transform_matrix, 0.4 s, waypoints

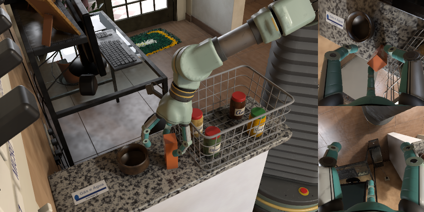R 378 61 277, 0 0 -100, 0 100 0, 142, tips 0 -82 147, 71 41 147, -71 41 147. L 453 721 98, 26 20 -94, 14 -98 -17, 70, tips 0 43 146, 37 -22 147, -37 -21 146. Camera 264 1239 683, 27 -72 -64, -95 -31 -5
right matrix: -1.000 0.002 -0.003 0.378 0.002 1.000 -0.001 0.061 0.003 -0.001 -1.000 0.277; gripper: 0.142; thumb: 0.000 -0.082 0.147; index: 0.071 0.041 0.147; middle: -0.071 0.041 0.147
left matrix: 0.954 0.141 0.264 0.453 0.089 -0.976 0.198 0.721 0.286 -0.165 -0.944 0.098; gripper: 0.070; thumb: 0.000 0.043 0.146; index: 0.037 -0.022 0.147; middle: -0.037 -0.021 0.146

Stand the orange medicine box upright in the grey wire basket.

right matrix: -1.000 0.002 -0.003 0.378 0.002 1.000 0.000 0.061 0.003 0.000 -1.000 0.277
left matrix: 0.955 0.148 0.258 0.452 0.097 -0.975 0.199 0.721 0.281 -0.165 -0.945 0.091; index: 0.038 -0.022 0.147; middle: -0.037 -0.022 0.147
